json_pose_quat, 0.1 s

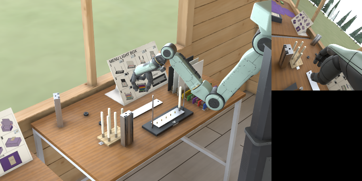R 409 493 267, 2 5 -100, 40 91 6, 33, tips 19 30 149, 31 82 150, 8 82 150, -13 48 79. Base. Camera -1341 904 1344, 84 -18 -52, -21 -98 -1
{"arm": {"position": [0.409, 0.493, 0.267], "rotation": [0.006, 0.206, 0.978, 0.028], "gripper": 0.033, "thumb": [0.019, 0.030, 0.149], "index": [0.031, 0.082, 0.150], "middle": [0.008, 0.082, 0.150], "ring": [-0.013, 0.048, 0.079]}, "base": [0.000, 0.000, 0.000]}

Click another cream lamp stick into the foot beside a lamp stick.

{"arm": {"position": [0.396, 0.544, 0.256], "rotation": [0.006, 0.223, 0.974, 0.032], "gripper": 0.034, "index": [0.031, 0.083, 0.150], "ring": [-0.013, 0.048, 0.080]}}
